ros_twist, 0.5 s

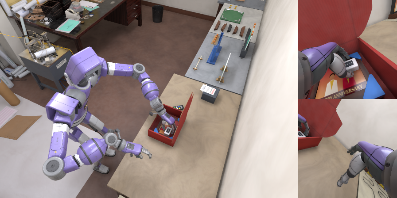R 517 -257 168, 34 -5 -94, 94 8 33, 96, tips 15 -13 123, 24 105 124, 6 106 125, -10 40 66. L 641 26 38, 12 -32 -94, -96 20 -19, 47, tips 15 -16 125, 24 -78 126, 6 -78 126, -10 -42 60. Base. Camera 676 -709 1269, -15 62 -77, 97 25 1

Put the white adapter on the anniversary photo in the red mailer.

right_twist: {linear: {x: 0.000, y: 0.000, z: 0.000}, angular: {x: 0.00, y: 0.00, z: 0.00}}
right_gripper: {position: 0.096}
right_thumb: {thumb_x: 0.000, thumb_y: 0.000, thumb_z: 0.000}
right_index: {index_x: 0.000, index_y: 0.000, index_z: 0.000}
right_middle: {middle_x: 0.000, middle_y: 0.000, middle_z: 0.000}
right_ring: {ring_x: 0.000, ring_y: 0.000, ring_z: 0.000}
left_twist: {linear: {x: 0.000, y: 0.000, z: 0.097}, angular: {x: 0.00, y: 0.00, z: 0.00}}
left_gripper: {position: 0.047}
left_thumb: {thumb_x: 0.000, thumb_y: -0.003, thumb_z: 0.000}
left_index: {index_x: 0.000, index_y: 0.000, index_z: 0.000}
left_middle: {middle_x: 0.000, middle_y: 0.000, middle_z: 0.000}
left_ring: {ring_x: 0.000, ring_y: 0.002, ring_z: 0.008}
cmd_vel: {linear: {x: 0.000, y: 0.000}, angular: {z: 0.000}}
